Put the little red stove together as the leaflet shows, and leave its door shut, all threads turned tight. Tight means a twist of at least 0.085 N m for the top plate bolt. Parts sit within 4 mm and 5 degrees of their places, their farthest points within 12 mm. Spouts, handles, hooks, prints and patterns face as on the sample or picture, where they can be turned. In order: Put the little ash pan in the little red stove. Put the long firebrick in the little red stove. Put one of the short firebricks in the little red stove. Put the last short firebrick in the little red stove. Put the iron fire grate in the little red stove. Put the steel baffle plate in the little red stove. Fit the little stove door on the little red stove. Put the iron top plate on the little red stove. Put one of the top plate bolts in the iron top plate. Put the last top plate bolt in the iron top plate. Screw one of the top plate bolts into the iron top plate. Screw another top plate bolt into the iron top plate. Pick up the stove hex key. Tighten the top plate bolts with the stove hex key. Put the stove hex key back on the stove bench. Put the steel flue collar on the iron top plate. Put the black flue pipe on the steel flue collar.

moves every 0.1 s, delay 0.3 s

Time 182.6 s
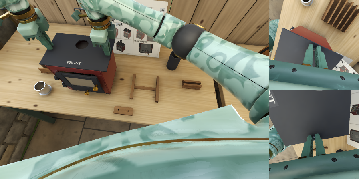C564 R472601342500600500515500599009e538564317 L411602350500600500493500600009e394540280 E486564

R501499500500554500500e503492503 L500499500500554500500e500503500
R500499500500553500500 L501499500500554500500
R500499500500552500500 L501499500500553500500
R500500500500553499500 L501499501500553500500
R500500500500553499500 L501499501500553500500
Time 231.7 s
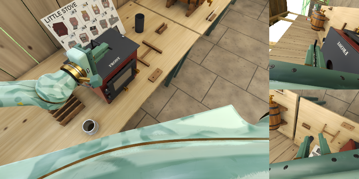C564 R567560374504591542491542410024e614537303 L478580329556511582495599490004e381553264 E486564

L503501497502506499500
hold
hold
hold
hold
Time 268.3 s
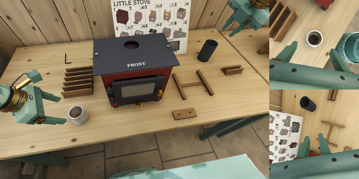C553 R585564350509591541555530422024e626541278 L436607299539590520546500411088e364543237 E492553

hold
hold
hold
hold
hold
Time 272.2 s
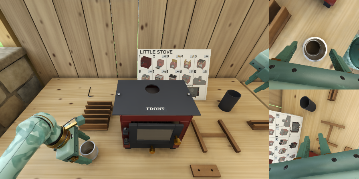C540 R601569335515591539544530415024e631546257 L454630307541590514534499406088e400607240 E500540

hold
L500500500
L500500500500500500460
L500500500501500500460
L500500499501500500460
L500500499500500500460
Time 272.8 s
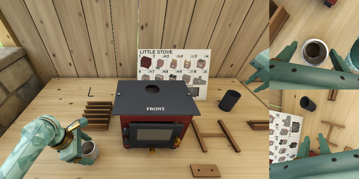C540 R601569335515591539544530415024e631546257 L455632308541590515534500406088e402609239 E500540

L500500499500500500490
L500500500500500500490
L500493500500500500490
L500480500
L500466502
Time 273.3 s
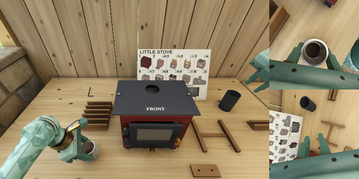C540 R601569335515591539544530415024e631546257 L455632307541590515534500406058e402609239 E500540

L500455507e482480529
L501448510500501499500e483474537
L502446512e483468540
L503447513500501499500e486465540
L504447514501502500500e490463539
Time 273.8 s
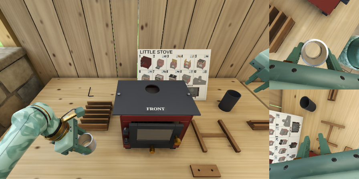C540 R601569335515591539544530415024e631546257 L456617309541590515534500406058e397603247 E500540

L505447514501502500500e495461538
L507448515500502500500e499461536
L510449516500502499500e504461535
L514450517500502499500e509462534
L519453518501502500500
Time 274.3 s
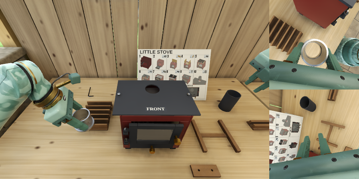C540 R601569335515591539544530415024e631546257 L458589317542590514531500405058e391584268 E500540

L524456519501502500500
L531462520501503499500
L538471521501503499500e538478528
L545481520501503499500e545486525
L548491519500503500500e548492521
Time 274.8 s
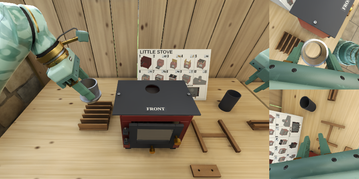C540 R601569334515591539544530415024e631546257 L468565327542590512527500404058e397563287 E500540

L550500516500503500500
L551506514501502499500
L551511513501502499500
L550514511501502499500e550511503
L547515509501502499500
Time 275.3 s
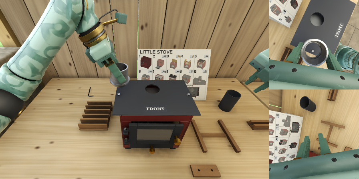C540 R601569334515591539544530415024e631546257 L492559337543590508521499402058e420555299 E500540

L542515507
L529511505501501500500
L514505502
hold
hold
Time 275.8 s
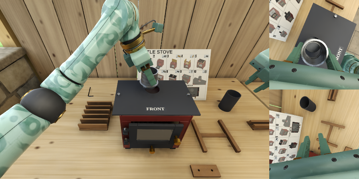C540 R601569334515591539544530415024e631546257 L517567342543590507518499402058e444558301 E500540

L499499499500500499500
L500502499
L500507500
L500510500
L500510500
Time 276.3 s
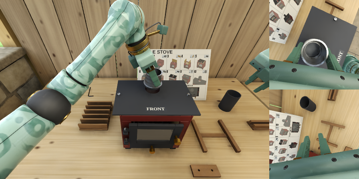C540 R601569335515591539544530415024e631546257 L519568342544590508517500402058e448559301 E500540

L500509500
L500509499
L500506499
hold
hold
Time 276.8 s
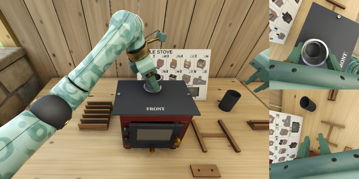C540 R601569335515591539544530415024e631546257 L519574343544590508517500402058e448562300 E500540

L500501499500500500527
hold
hold
hold
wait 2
L495491499
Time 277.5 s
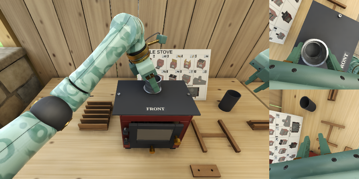C540 R601569335515591539544530415024e631546257 L519575343543590507517500402069e448563299 E500540

L488477498e492488504
L483466497e489481506
L483462496
L486471497
L493486498
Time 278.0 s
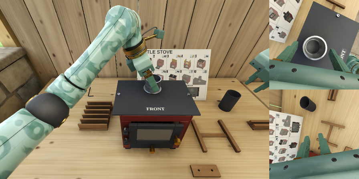C540 R601569335515591539544530415024e631546257 L516569342544590508517500402085e446561300 E500540

hold
hold
R507509509499495497540 L485501496501498502500
R515519519497490494540 L467503492503496504500
R521527526496487492540 L454504489504496505500
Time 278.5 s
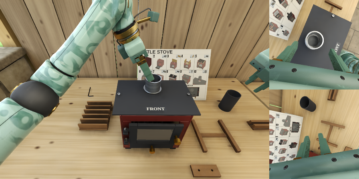C540 R601569334515591539544530415024e631546257 L511559341544590508517500402085e441553302 E500540

R524531530497485491537 L449505487504495506500e454503493
R526532532498483489500 L448505486504495507500e453501490
R526533532498483489500 L448505486503495507500e453498487
R526533533498483489500 L446505486503495507500e453496484
R526531532499484489500 L446505486503495507500e455495481
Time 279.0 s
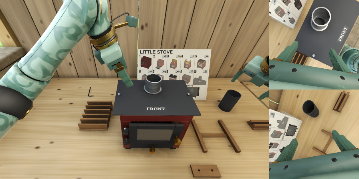C540 R610581346518591537564518425094e629552261 L491561337535592517525508403085e425555300 E500540

R523528528500486490500 L446505486503494508500e456495479
R519523523501488491500 L447505486503494508500
R512514514501493494500 L446505485503495508500e456489471
L447504485502495507500
L446504485502495507500
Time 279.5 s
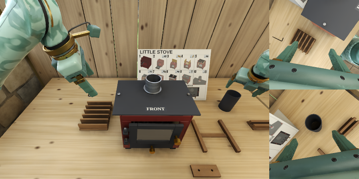C540 R623598363523589540584502446094e622560269 L463564330521594526533519407085e400554291 E500540

R500499500501499500500 L447504485502495508500
L447504486503494508500
L447504486503494508500e474500462
R500499499 L447504485502494508500
L447504485502494508500
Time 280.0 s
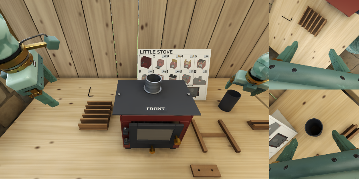C540 R625601365524588542587500450094e621561270 L435566322506594533538528412085e379550274 E500540

L448504486502495508500
L448504486501495508500
L453503487501495507500
L461502489501496506500
L477501493501498504500
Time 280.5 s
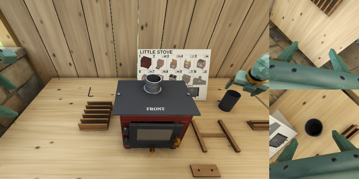C540 R625601365524588542587500450094e621561270 L407569315489592537542538418085e366549251 E500540

L492500497
hold
hold
hold
hold
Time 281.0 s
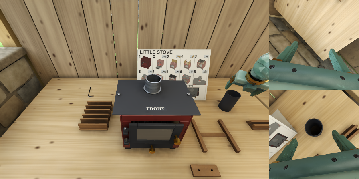C540 R625601365524588542587500450094e621561270 L393569312481591538543542420085e362542236 E500540

R503511505
R506523511500501500500
R507528513
R507527512
R507524510
R506521509
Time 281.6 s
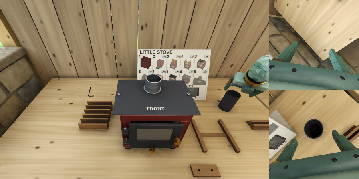C540 R626606368524588542586500450094e619563272 L393569312481591538543542420085e362542236 E500540

R505518508
R504515507
R503508504
R501502501
hold
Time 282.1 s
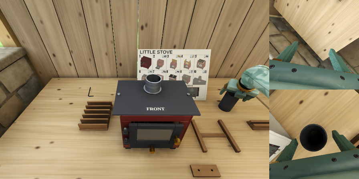C540 R630619373524588541586500450094e612567278 L393569312481591538543542420085e362542236 E500540

hold
R500500499500500500460
R500500500500500500460
R500499500500500500460
R500499500500500500460
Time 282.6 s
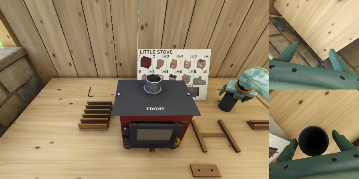C540 R630621374524588541586500449094e610567279 L393569312481591538543542420085e362542236 E500540

R500497499500500500490
R499485499500500500490
R497470499500499500490
R489458497501495500500
R480451495501492500500
R475449493500490500500
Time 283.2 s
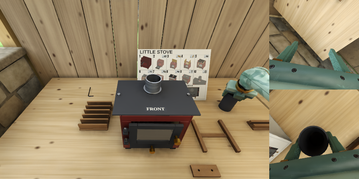C540 R630619374524588541586500450065e611566279 L393569311481591538543542420085e362542236 E500540

R472449493500489500500
R469451493500488500500
R468450493500488500500
R466451492500487500500
R465452491500486500500e501481504
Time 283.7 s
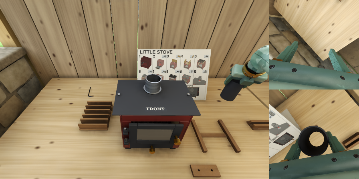C540 R620594372518588545593500462065e616560276 L393569312481591538543542420085e362542236 E500540

R463455491500486501500e499481505
R461456490500485501500
R458458489500484500500
R455460489500483500500
R453464488500482500500
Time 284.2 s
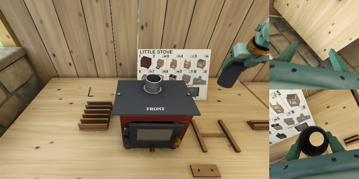C540 R602569368507588548599500485065e617551277 L393569311481591538543542420085e362542236 E500540

R451467487500481500500
R450472487500480500500
R448476486500480501500
R449481486500480501500
R449485485500480500500
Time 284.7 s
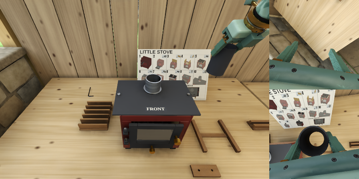C540 R579550362492588548599499517065e613542282 L393569312481591538543542420085e362542236 E500540

R449489485500480500500
R449493485500480500500
R450496485500480500500
R451499485500481501500
R451502485500481501500
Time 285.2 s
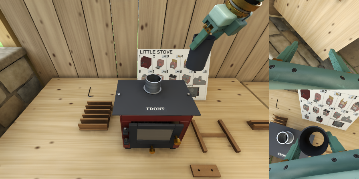C540 R552541354476588541586500551065e604537289 L393569312481591538543542420085e362542236 E500540

R452504485500481500500
R456505486500482500500
R463505488500485501500
R479502493500492501500
R494499497
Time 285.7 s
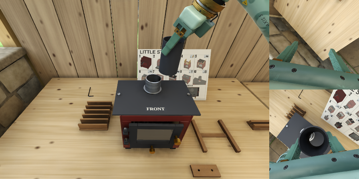C540 R525541347462588530562500578065e592538296 L393569311481591538543542420085e362542236 E500540

hold
hold
R500499499
hold
R499500497503499499500
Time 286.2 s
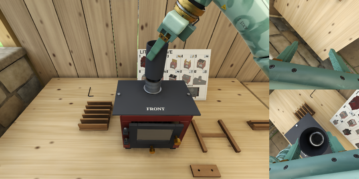C540 R515543344458587524551500586065e586539298 L393569312481591538543542420085e362542236 E500540

R497501494507499496500
R496502491509500494500
R495502490510500494500
R496503492508500496500
R499506496
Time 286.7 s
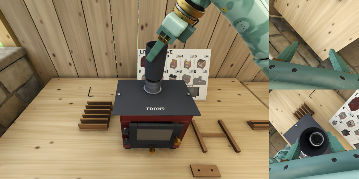C540 R514544343460587528550495586065e586540298 L393569311481591538543542420085e362542236 E500540

R502506500
R504503505500500500500
R504500507498500501500
R505499507494500503500
R505500508492500505500
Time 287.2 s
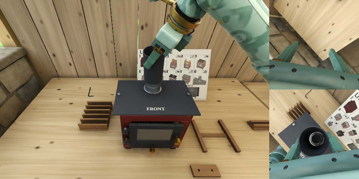C540 R513547340466586538549483585065e587542298 L393569312481591538543542420085e362542236 E500540

R505502507491501506500
R504502505494501504500
hold
hold
hold
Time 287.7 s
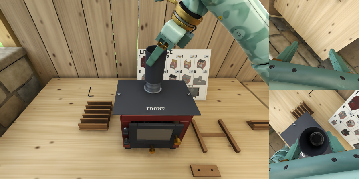C540 R515547344459587526550497586065e587543298 L393569312481591538543542420085e362542236 E500540

R500506499
R499514498
R499519498
R499523499
R499522499499499500500
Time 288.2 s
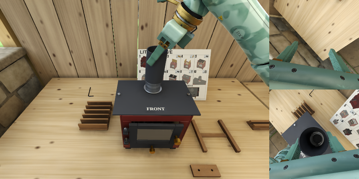C540 R515548344458587525551500586065e587544298 L393569312481591538543542420085e362542236 E500540

R499521499
R499518499
R499515499
R499512499
hold
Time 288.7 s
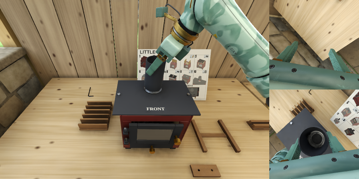C540 R515557344458587526550499586065e589551297 L393569312481591538543542420085e362542236 E500540

R499513499
hold
R499512499
R499506499e497506500
R500500499500499499500
R500499499
R500499499501500500500
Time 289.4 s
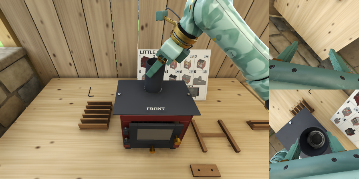C540 R515558344458587526550499586065e589552297 L393570312481591538543542420085e362542236 E500540

hold
hold
R500500499500500500529
hold
hold
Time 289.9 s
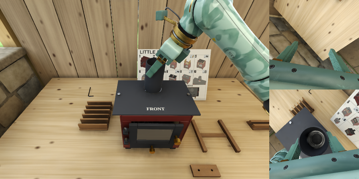C540 R515558344458587526550499587065e588553297 L393569312481591538543542420085e362542236 E500540

hold
R501497499
R507485496
R514471491
R517465489
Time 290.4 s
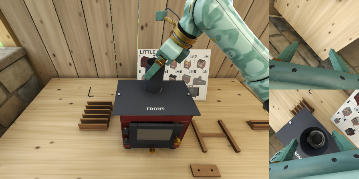C540 R515558344458587526550499587094e588553297 L393570312481591538543542420085e362542236 E500540

R516467490
R510479494
hold
hold
hold
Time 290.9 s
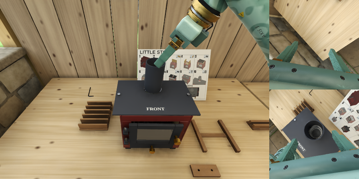C540 R522543340457587526550499586094e593542295 L393570312481591538543542420085e362542236 E500540

hold
hold
R513499497
R527499494
R539500492
R546500491
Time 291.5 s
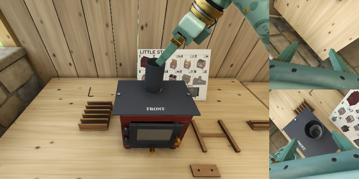C540 R523543339458587526550499587094e594541295 L393570312481591538543542420085e362542236 E500540

R549500491
R548499491
R541499492
R533500494
R518500497
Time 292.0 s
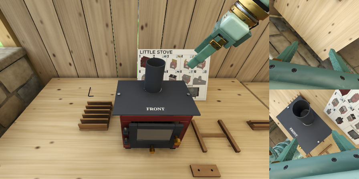C540 R545543336457586526550499586094e609543286 L393570312481591538543542420085e362542236 E500540

hold
R500499500500500499500
hold
R500500499
R500500499
